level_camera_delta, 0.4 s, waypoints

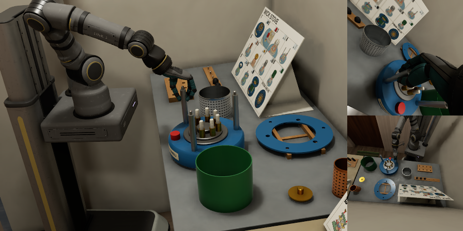R -30 583 1233, 0 100 0, 100 0 4, 10, tips 12 27 104, 21 49 105, 5 50 105. Base. Camera 734, -5 46 89, 99 10 0

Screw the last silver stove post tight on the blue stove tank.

R501501501500594500490t502519493i497490496m500492496 B500500500
